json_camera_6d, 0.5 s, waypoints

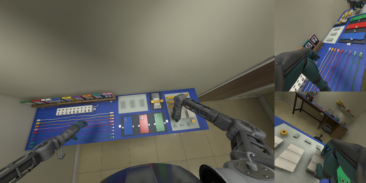R 343 226 847, 1 36 93, -4 93 -36, 17, tips 17 24 107, 18 68 107, 6 44 65, -10 41 57. L -423 299 691, 0 37 93, -44 84 -33, 96, tips 15 12 123, 21 -106 124, 4 -106 125, -13 -107 122. Base. Head -9 69. Camera 908, 0 -36 -93
{"right": {"position": [0.343, 0.226, 0.847], "rotation": [0.999, 0.032, -0.019, -0.037, 0.932, -0.361], "gripper": 0.017, "thumb": [0.017, 0.024, 0.107], "index": [0.018, 0.068, 0.107], "middle": [0.006, 0.044, 0.065], "ring": [-0.010, 0.041, 0.057]}, "left": {"position": [-0.423, 0.299, 0.691], "rotation": [0.899, 0.406, -0.164, -0.438, 0.837, -0.327], "gripper": 0.096, "thumb": [0.015, 0.012, 0.123], "index": [0.021, -0.106, 0.124], "middle": [0.004, -0.106, 0.125], "ring": [-0.013, -0.107, 0.122]}, "base": [0.000, 0.000, 0.000], "head": [-0.151, 1.199]}

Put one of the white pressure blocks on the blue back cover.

{"right": {"position": [0.272, 0.224, 0.796], "rotation": [1.000, 0.008, -0.011, -0.012, 0.931, -0.366], "gripper": 0.003, "thumb": [0.017, 0.028, 0.105], "index": [0.018, 0.063, 0.106], "middle": [0.006, 0.045, 0.063], "ring": [-0.010, 0.042, 0.057]}, "left": {"position": [-0.423, 0.300, 0.691], "rotation": [0.899, 0.406, -0.164, -0.438, 0.837, -0.328], "gripper": 0.096, "thumb": [0.015, 0.012, 0.123], "index": [0.021, -0.106, 0.124], "middle": [0.004, -0.106, 0.125], "ring": [-0.013, -0.107, 0.122]}, "base": [0.000, 0.000, 0.000], "head": [-0.153, 1.199]}
